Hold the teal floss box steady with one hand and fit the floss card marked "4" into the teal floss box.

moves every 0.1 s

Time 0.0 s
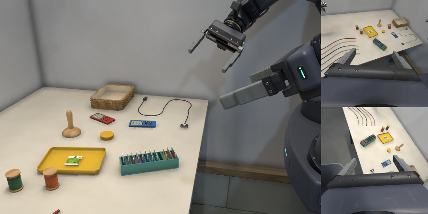C523 R534557469440558445421463548110e631473498 L531541365434554551560498580110e624472378

hold
R499501497502499500500 L498501502
R496504493505497499500 L493504505501499499500
R492508487509493499500 L485508510502497497500
R488512480513489499500 L477511515503496496500
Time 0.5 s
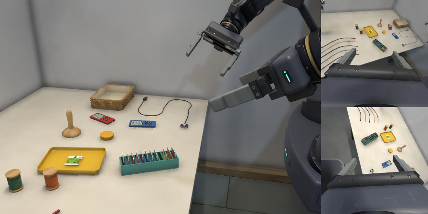C523 R532559465444564447417459538110e627473497 L527544368434556550558494582110e623472376

R487516475516486499500 L470514520504494495500
R486518472519482501460 L465518523504492495500
R487519473520479503460 L462520525503490494500
R490518475519479504468 L462520525502489494460
R493516477518479506500 L463520525501487495460
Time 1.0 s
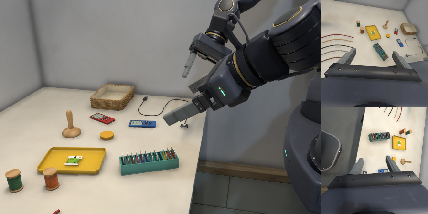C523 R525569451459580455414451490064e610474491 L506554382432560542542484589110e609470362

R495516478517478507500 L463520526500485495460
R496514482515481507500 L468517522499486495461
R498510487512485506500 L476514517499488496500
R499507490509487505500 L480511514499490498500
R499507491508488505500 L480510515499490498500e459510488
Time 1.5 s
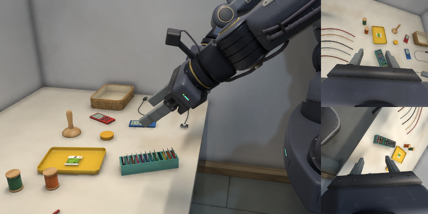C523 R522576443463585463429449452064e602476484 L491564392430566525519483597066e586473347

R498511488511484507500 L473515518498486497500e445515494
R498513485515480509500 L468520523497482496500
R497514484516479511500 L465523524497479496500
R498513484516478511500 L465523524497477496500
R498513486517479511500 L467524523496476496500
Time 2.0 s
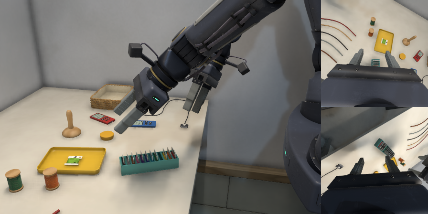C523 R520583435460588473463458417064e596477474 L473575404431573496481488597066e551486350

R497513485517479512500 L467525523496475496500
R497513486517479511500 L468525521497475496500
R497513487517480511500 L469526520497475496500
R495514485517481512500 L468527520497476496500
R494514485516482511500 L469527519497479497500
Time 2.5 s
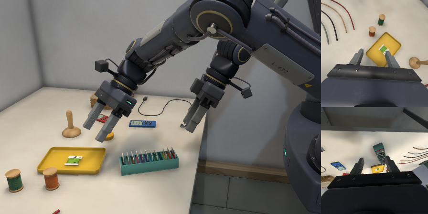C523 R517591427450585484505485401064e593479455 L455590416448577462439497579066e525508376

R493514484514484509500 L472526516498483498500
R493513485510489507500 L477522513498488499500
R495511487506493505500 L482516509499493500500
R497508491503496503500 L488510505
R499504495 L494504502500500501500
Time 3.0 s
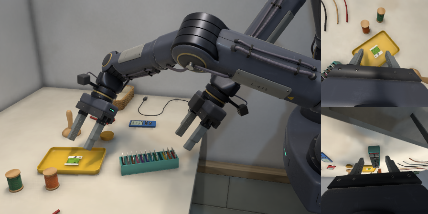C523 R514598420444582487523500403064e592485438 L445600422457577453427501568066e519528394

L498500501
hold
R501499501
hold
L501499500
hold
R502498501 L502498500
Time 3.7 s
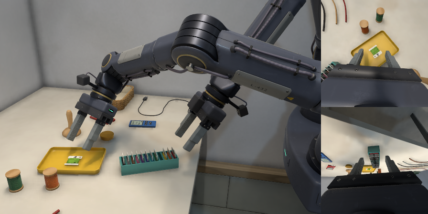C523 R514598420444582487522500403064e591486437 L445600422456577453427500568066e519528394

hold
hold
R501500500
hold
R500500500 L500501500
R499503500 L498505497
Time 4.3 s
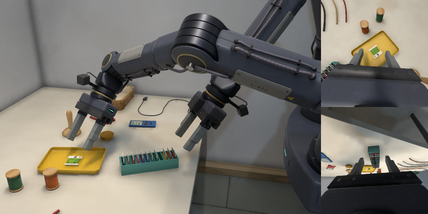C523 R514598420444582487522500403064e591486437 L445601422456577453427500568066e519528394

R498507500 L495510493
R497510499 L493514490
R496511499 L493516491
R495511499 L494514493
R496510499 L497511496
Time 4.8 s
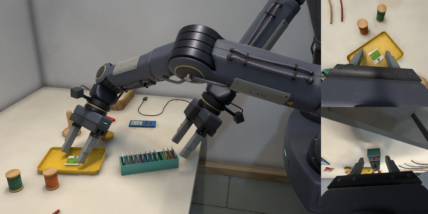C523 R511603419444582487522500403064e587490435 L441608418456577453427500568066e517533393

R496510499 L501508498
R496510499 L504504499
R495509499 L507501501
R496507500 L508499502
R497505500 L509498502
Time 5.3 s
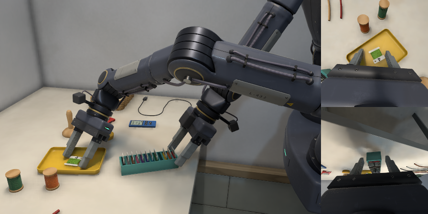C523 R508609419444582487522500402064e583494433 L442611417456577453427500568066e517533393

R498504499 L509499501500499500500
R499504499 L509499500
R499503500 L508499499
R499501501 L506499499
R499501500 L504499499
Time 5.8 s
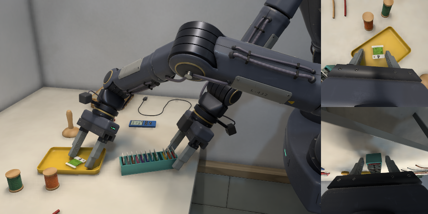C523 R507611418444582487522500403064e581496432 L446611417457577453426500568066e517531391

hold
hold
R502499501
hold
L500499502500499500500
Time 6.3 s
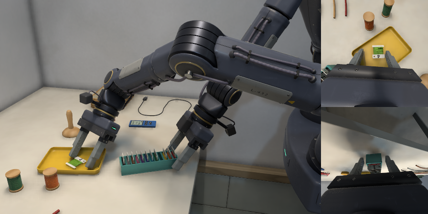C523 R507611418444582487522500403064e581496432 L446611417457577453426500568066e517531391

L499499504500496500500
L498499506500494500500
L497499506500493501500
R501499500500500500496 L498500505500494501496
hold
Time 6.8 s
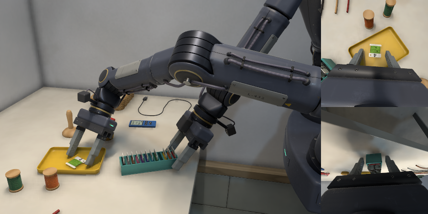C523 R507611418444582487522500403062e581496432 L445611419462577448420500559066e518536397

hold
R501499501500500500496 L501499501500500500496
hold
R501499501500500500496 L501499500500500500496
R501499500 L501499500
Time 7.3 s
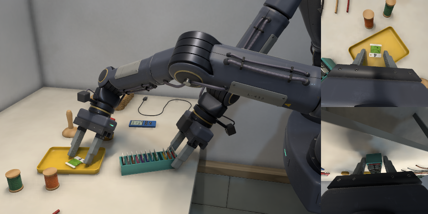C523 R507611418444582487522500403052e581496433 L445611419462577448419500559054e518537397

R501499500500500501496 L501499500500500500496
hold
R501500500500500500496 L501499500500500500496
hold
R501499500500500500496 L501499500500500500496
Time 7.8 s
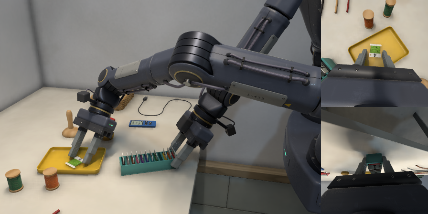C523 R507611418444582487522500402044e581496432 L445611419462577448420500559042e518537397

hold
L501499500500500500496
hold
L501499500500500500496
hold
hold
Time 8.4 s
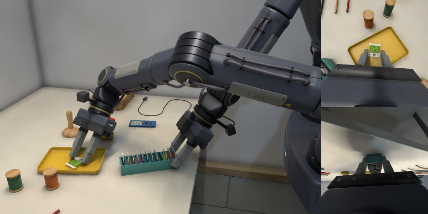C523 R507611418444582487522500402044e581496432 L445611419462577449420500559038e518537397

L502497501
L502493501
L504486501502502497500
L508478500505504492500
L514472500509505486500
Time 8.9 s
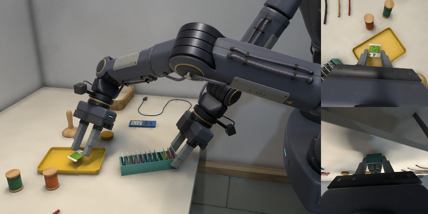C523 R507611418444582487522500402044e581496432 L447604420467582454422504563038e518532394

L520472500513507481500
L527476501515509478500
L532480500516510476500
L536484499516510475500
L540487498516510475500
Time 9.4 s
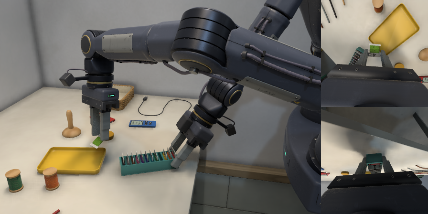C523 R507611418444582487522500402044e581496432 L463593419501599483439514578038e518523377

L542490498516510476500
L543492498516509475500
L543494498516509475500
L543497498516510475500
L540499498516510475500
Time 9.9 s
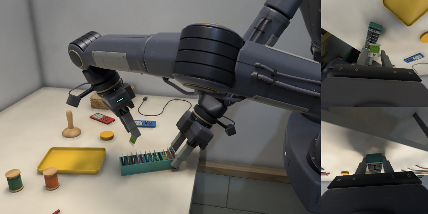C523 R507611418444582487522500402044e581496432 L485590418544590507461511591038e518527362

L537501498516510475500
L531504498515509477500
L526507498512508480500
L520508498509506486500
L513507499505503492500
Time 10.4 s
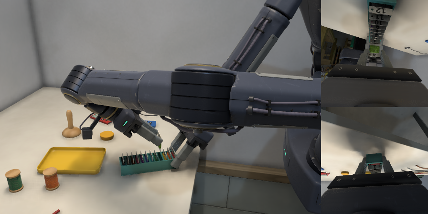C523 R507611418444582487522500402044e581496432 L499593416573566517477501597038e515540357

L507504500502501497500
hold
L501500500500500500500
hold
hold
L501500501
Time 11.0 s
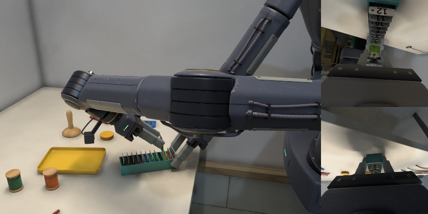C523 R507611418444582487522500402044e581496432 L500594416575564517478500597038e515542357

L501502501
L501504501
L500505501
L500505501
L500505501
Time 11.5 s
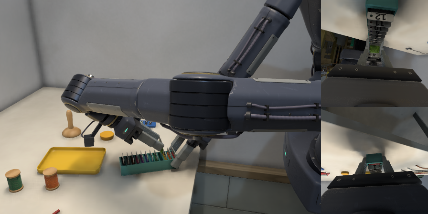C523 R507611418444582487522500402044e581496432 L499596416575564517478500597038e515544358

L500505500
L501504500500501500500
L501504500
L501505501500500500500
L501505501
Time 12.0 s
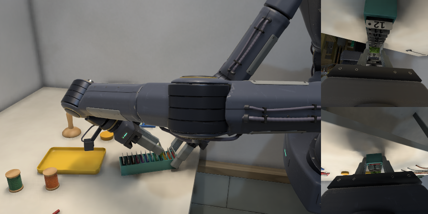C523 R507611418444582487522500402044e581496432 L499599416575564517478500598038e515545358

L501505500
L502504500500500500510
L502503500
hold
R501499501
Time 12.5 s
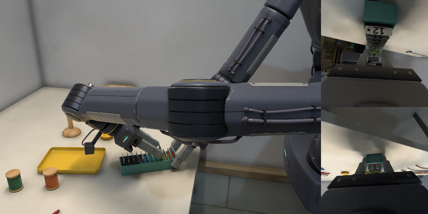C523 R507611418444582487522500402044e581496432 L499601416575564517478500598046e515547358

hold
hold
hold
L501498501500500501500
L501495501499500504500
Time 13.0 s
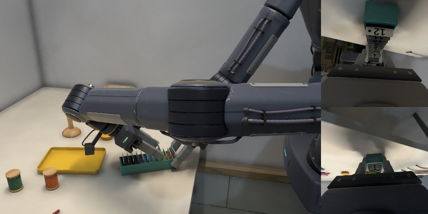C523 R507611418444582487522500402044e581496432 L499602416575564517478500598048e515546358

L502492500498500508500
L503488500497500512500
L503486501497500515496e507476486
L503490501496500518500
L502495500495500519500
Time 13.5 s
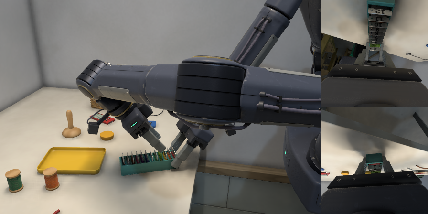C523 R507611418444582487522500402044e581496432 L500597416558581513478500598048e518535352

L502498501495500520500
L503500501496500520496
L503502500496500517500
L502503500497500514496
L501504501499500507500
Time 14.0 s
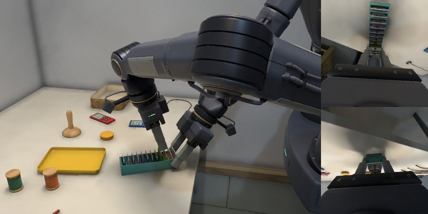C523 R507611418444582487522500402044e581496432 L501597416528596506478500598036e523522348

L501505500499500503496
L501507500
L501508500500500500496
L501508500
L501508500500500500496
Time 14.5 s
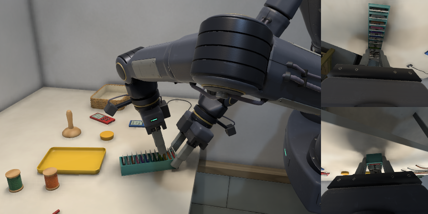C523 R507611418444582487522500403044e581496432 L500601416525597506478500598028e523523348

L502506500
L502504499499500500496
hold
L501503500500500500496
hold
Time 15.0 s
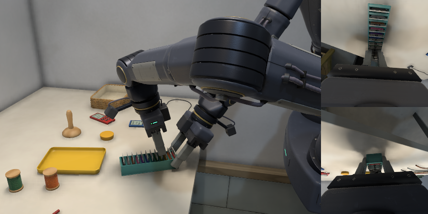C523 R507611418444582487522500403044e581496432 L500602416525597506478500598016e523523348

hold
R501499501500500500527 L500500500
L499496499499500500540
L496490499499500500540
L493484499500500500540
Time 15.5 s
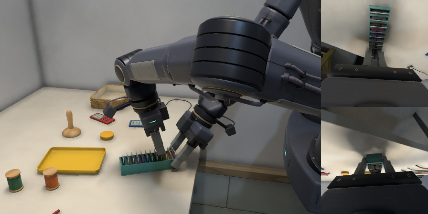C523 R507611418444582487522500403055e581496432 L499601416526597505478501598019e523523348

R501499500 L489481498500500500540
R501499500 L487480497500500500537
R503495501 L485480497
R506488501 L485480497
R509480502 L485480497
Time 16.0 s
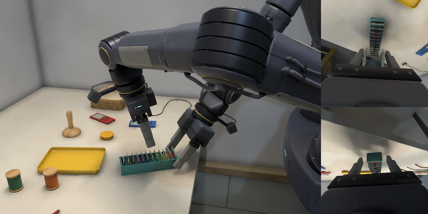C523 R508609418444582487522500403071e583494433 L491590414526597506478500598070e523520350

R513473503 L486483497
R518469505499500502500 L489487498
R524467506499500503500 L493491499
R527468506499500504500 L498495500
R527471506499500505500
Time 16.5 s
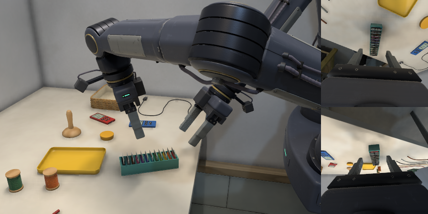C523 R518593421441579486522500403071e598482437 L486584413526596506478500598070e523519352

R521478505499500504500 L501499500
R514486504500500502500
R507493502500500501500
hold
hold
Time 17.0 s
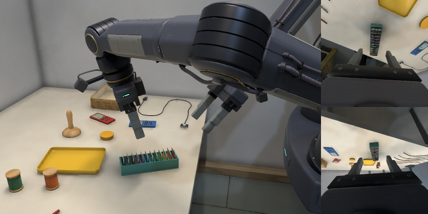C523 R525586422438577485523500403071e608478438 L486584413526597505478500598070e523519352

hold
hold
hold
hold
hold
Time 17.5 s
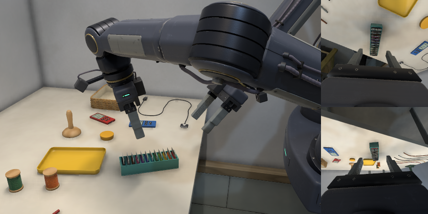C523 R525586422438577486523500403071e608478438 L486584413526597505478500598070e523519352

hold
hold
hold
hold
hold
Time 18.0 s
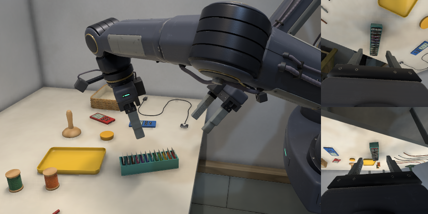C523 R525586422438577486523500403071e608478438 L486584413526597505478500598070e523519352

done
